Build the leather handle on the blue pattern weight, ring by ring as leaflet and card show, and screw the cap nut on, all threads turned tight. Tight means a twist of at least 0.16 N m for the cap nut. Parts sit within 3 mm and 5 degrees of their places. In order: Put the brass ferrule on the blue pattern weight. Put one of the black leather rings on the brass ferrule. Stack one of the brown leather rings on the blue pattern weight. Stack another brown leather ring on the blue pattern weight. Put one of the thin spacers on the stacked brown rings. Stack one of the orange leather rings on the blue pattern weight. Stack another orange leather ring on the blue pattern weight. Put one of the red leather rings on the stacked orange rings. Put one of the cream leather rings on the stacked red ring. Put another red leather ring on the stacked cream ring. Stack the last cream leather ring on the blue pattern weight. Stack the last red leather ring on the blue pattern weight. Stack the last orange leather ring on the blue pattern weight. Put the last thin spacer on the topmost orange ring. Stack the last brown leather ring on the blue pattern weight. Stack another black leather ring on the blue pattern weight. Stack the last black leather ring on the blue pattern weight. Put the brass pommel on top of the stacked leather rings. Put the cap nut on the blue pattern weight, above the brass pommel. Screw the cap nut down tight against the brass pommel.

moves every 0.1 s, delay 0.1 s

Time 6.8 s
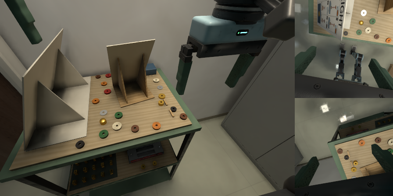C543 R533543303500600499402500479110e606507291 L438520302500600499598500522110e393494246 E488543

hold
R500498500e499504504 L500497500e499503504
R500492499e496510511 L500491499e497507510
R500484499e494509514 L500484499501500500500e498503512
R500478500501500500500e492505513 L500478499e501491506
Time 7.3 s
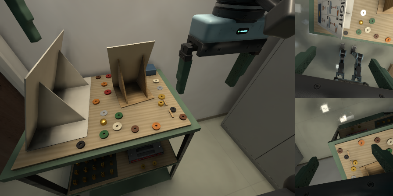C543 R533542303500600499402500479110e605513296 L437519302500600500598500522110e393499250 E488543

R500474499e491500511 L500474499e504481501
R500475499e492495507 L501475499e504478498
R500478500e494491504 L501478499e503478497
R500479500500500500500e495489502 L500478499501500500500e502479497
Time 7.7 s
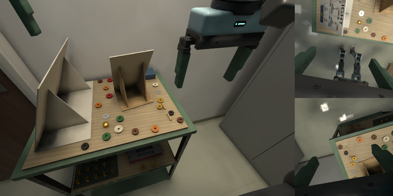C543 R532541306500600500402500479110e600521302 L437518305500600500598500522110e393500253 E488543

R500479499e497486499 L500478500e502479497
R500478499e499481496 L500478500e503478497
R500479500e500479494 L500479500e504477496
R500480500e500479494 L500480500e504479496
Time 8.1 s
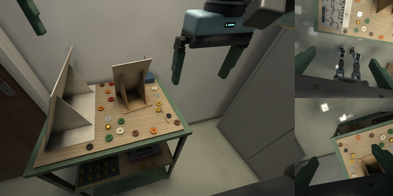C543 R531542311500600501402500479110e598524306 L436519310500600501598500522110e394501257 E488543

R500482500e500481493 L500483500e504481497
R500485501e500482492 L500485501499500500500e504481496
R500491502499500500500e501485492 L500491503e504484496
R499499503e500494496 L499500504499500500500
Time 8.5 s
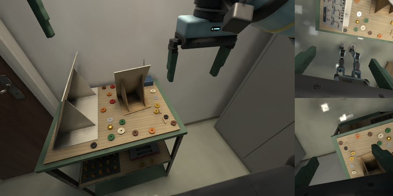C543 R529547319500600500402500479110e597527310 L434523318500600501598500522110e394504263 E488543

R500504502e499501500 L499505503
Re501501500
R500497499500500500500
L500497498500500500500
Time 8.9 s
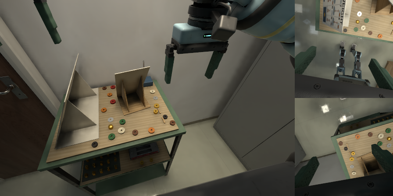C543 R529549320500600499402500479110e597528311 L434525320500600500598501522110e394505264 E488543

hold
B501498503
B505493508
B509486515
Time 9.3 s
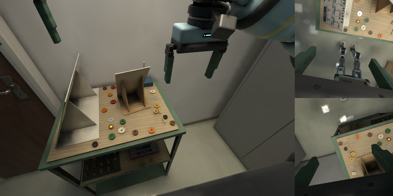C543 R529548320500600499402500479110e597528311 L434526320500600499598500522110e394505264 E488543

L502499502 B512480521
B515476527
B518472531
B520469535
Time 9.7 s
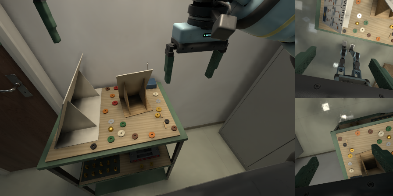C543 R529549320500600499402500479110e597528311 L434525320500600499598501522110e394505264 E488543

B522467537
B523466538
B522466538
B521468537
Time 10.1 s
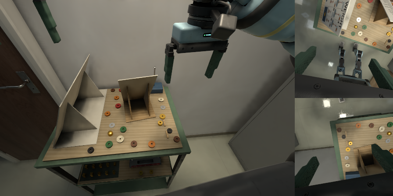C543 R529549320500600499402500479110e597528311 L434525320500600499598501522110e394505264 E488543

B520470534
B517473530
B514477525
B511483520
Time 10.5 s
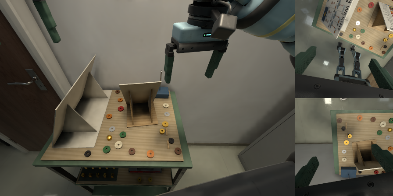C543 R529549320500600499402500479110e597528311 L434525320500600499598501522110e394505263 E488543

B508488514
R498499499 B504494507
hold
hold
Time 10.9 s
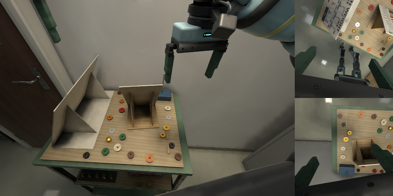C543 R529549320500600499402500479110e597528311 L434525320500600499598501522110e394505264 E488543

hold
hold
hold
R500510502497505500500e503500498 L500504492e494498491
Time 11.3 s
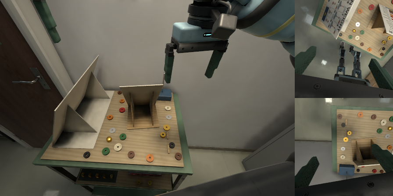C543 R529549320500600499402500479110e597528311 L434525320500600499598501522110e394505264 E488543

R500522502493511499500e507499497 L500508481501500500500e485494482
R501534504490517499500e510499495 L499513471502500500500e480492473
R501542505487522500460e512502495 L499517464502500500500e476497471
R501548506485525502460e512513497 L500519459502499500500e474505472
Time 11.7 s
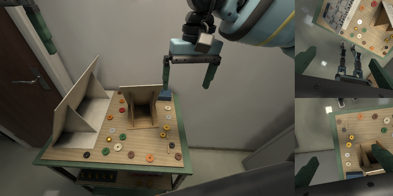C543 R529562322499599484400500503104e601528309 L434531308499600502598500522110e386503254 E488543

R501551507485527503460e512524499 L500520457e475509474
R500552507485526504460 L499520456500500500500e477510475
R498551507486525506463 L497519455e479510474
R496551506487525507500 L496517454e480511473
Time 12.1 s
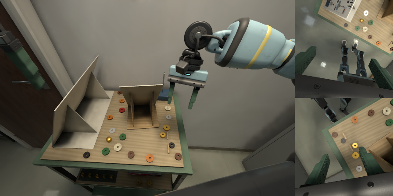C543 R529585325484592465409500542047e606540309 L433540289499600503597500522110e375507242 E488543

R494552505488524508500 L496516454498501499500e482513475
R492551505489524509500 L497514458497501499500e485511477
R490550505491523509500 L497512465497500499500e489509481
R488551504492522509500 L498510475497500500500e492507487
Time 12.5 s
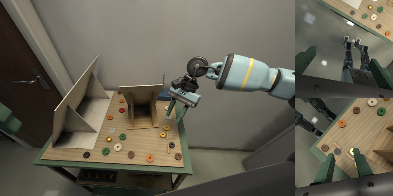C543 R525608327459582460430500572039e611554306 L432546271500600501598500522110e369512232 E488543

R486550505493521510500 L498506484
R486546504495519509500 L499503492
R487537504496516508500
R490526503498511506500
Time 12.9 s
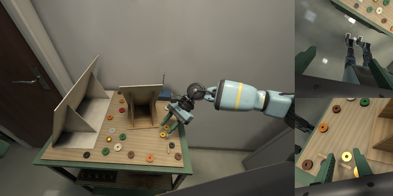C543 R520628329439572468454501589039e612566302 L432548266500600500598500522110e367513229 E488543

R493517502499507504500
R496508501500504502500
hold
hold
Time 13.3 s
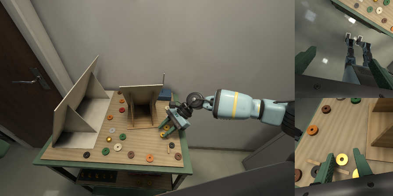C543 R518632329434569471460500592039e612569301 L432548266500600499598500522110e367513229 E488543

hold
R500500497
R501501494
R501506495
R500510498
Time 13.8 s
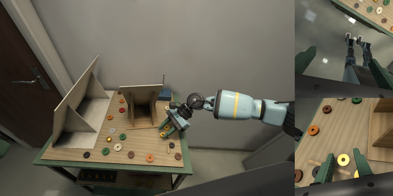C543 R518633328434570472460500592039e613569301 L432548266500600499598500522110e368513229 E488543

R500509499
R500506500
hold
hold
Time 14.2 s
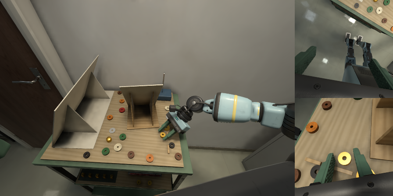C543 R518636327434570471460500592039e613571301 L432548266500600499598500522110e367513229 E488543

R500500500500500500482
hold
hold
hold
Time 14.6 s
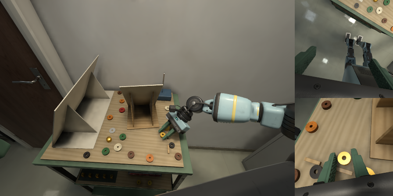C543 R518636327434570471460500592024e613571301 L432548266500600499598500522110e368513229 E488543

hold
R500497501500500500496
R501493502
R502485507500503500500
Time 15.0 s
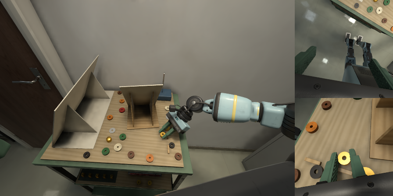C543 R518635328434570471460500592024e613570301 L432548266500600499598500522110e368513229 E488543

R504479515500506500500
R508474527500511500500e507484500
R511471537500515500500
R511470542500516500500
